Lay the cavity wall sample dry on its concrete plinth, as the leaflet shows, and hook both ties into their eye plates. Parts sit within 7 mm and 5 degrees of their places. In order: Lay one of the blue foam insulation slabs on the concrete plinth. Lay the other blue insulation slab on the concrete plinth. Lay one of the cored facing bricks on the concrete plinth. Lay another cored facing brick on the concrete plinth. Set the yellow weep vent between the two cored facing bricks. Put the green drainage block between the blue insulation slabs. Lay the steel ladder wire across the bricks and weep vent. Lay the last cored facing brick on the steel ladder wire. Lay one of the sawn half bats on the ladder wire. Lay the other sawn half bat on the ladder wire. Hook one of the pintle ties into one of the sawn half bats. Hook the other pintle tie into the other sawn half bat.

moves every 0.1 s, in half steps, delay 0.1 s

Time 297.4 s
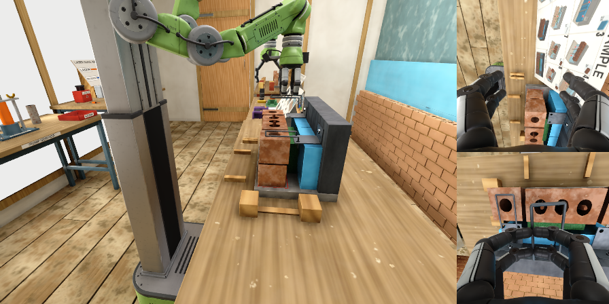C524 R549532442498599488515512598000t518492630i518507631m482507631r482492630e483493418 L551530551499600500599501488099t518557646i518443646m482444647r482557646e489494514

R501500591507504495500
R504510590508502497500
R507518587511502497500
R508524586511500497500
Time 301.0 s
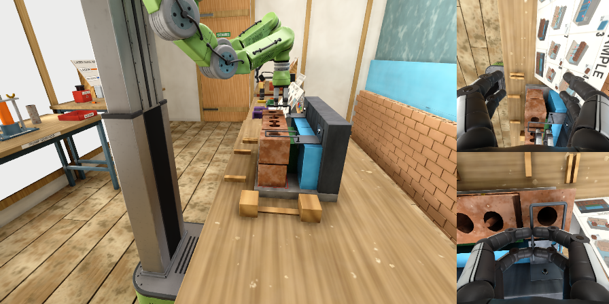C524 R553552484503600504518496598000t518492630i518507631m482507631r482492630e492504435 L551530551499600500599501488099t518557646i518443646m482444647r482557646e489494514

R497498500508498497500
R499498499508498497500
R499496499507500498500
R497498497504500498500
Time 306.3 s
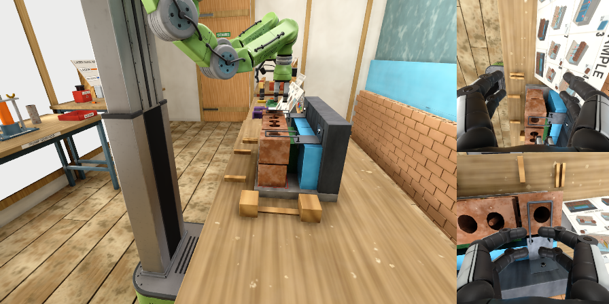C524 R553545484500599513521487597015t518484631i518515631m482516631r482485631e492504432 L551530551499600500599501488099t518557646i518443646m482444647r482557646e489494514

R476450503
R476446503
R476448503
R479456502
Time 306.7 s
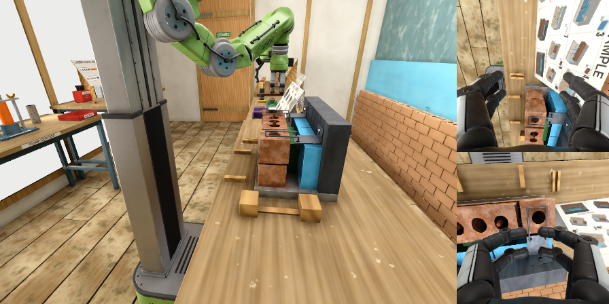C524 R549535485500599514521486597015t518484631i518515631m482516631r482485631e491502433 L551530551499600500599501488099t518557646i518443646m482444647r482557646e489494514

R486466501
R490482499
hold
hold
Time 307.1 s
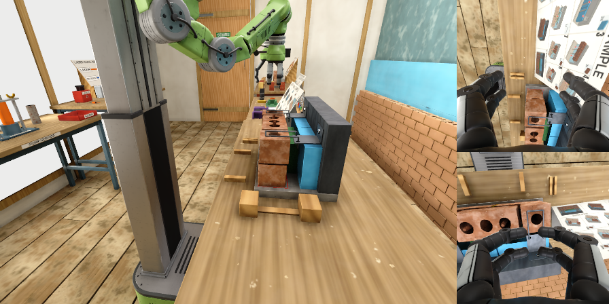C524 R545528485500599514521487597015t518484631i518515631m482516631r482485631e491499434 L551530551499600500599501488099t518557646i518443646m482444647r482557646e489494514

Re501486499
hold
hold
hold
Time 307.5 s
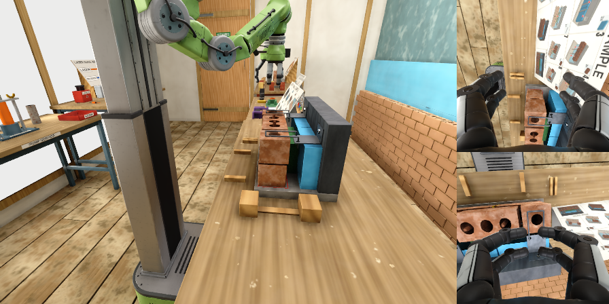C524 R546528485500599513521487597015t518484631i518515631m482516631r482485631e490498433 L551530551499600500599501488099t518557646i518443646m482444647r482557646e489494514

hold
hold
hold
hold
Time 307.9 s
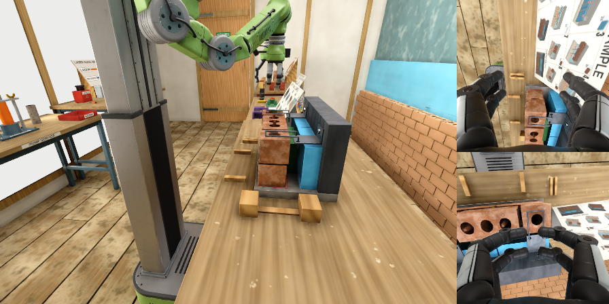C524 R546528485500599513521487597015t518484631i518515631m482516631r482485631e491498433 L551530551499600500599501488099t518557646i518443646m482444647r482557646e489494514

hold
hold
hold
hold
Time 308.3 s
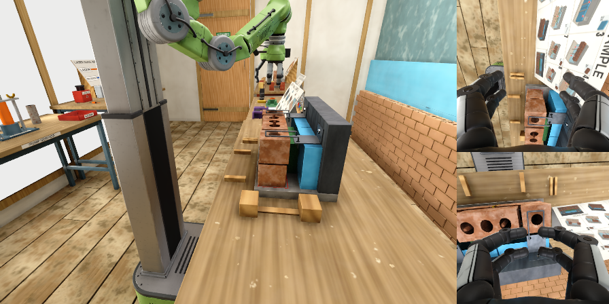C524 R546528485500599513521487597015t518484631i518515631m482516631r482485631e491498433 L551530551499600500599501488099t518557646i518443646m482444647r482557646e489494514

done
